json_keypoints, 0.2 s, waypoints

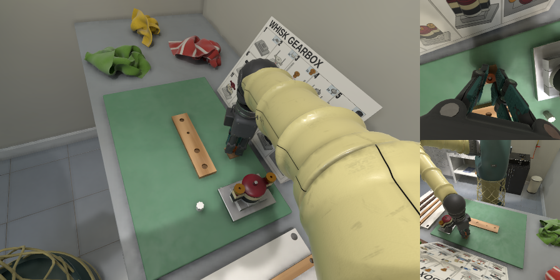R 844 -209 871, 1 0 -100, -81 -58 0, 17. Base. Camera 498 -362 1361, 49 35 -80, 70 -71 12
{"arm": {"points": [843.2, -209.0, 990.5, 859.0, -198.2, 870.6, 828.8, -219.9, 870.4]}, "base": [0.0, 0.0, 0.000]}

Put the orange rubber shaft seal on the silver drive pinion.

{"arm": {"points": [838.8, -216.6, 1010.1, 852.1, -206.9, 890.2, 826.9, -226.3, 890.1]}, "base": [0.1, 0.0, 0.000]}
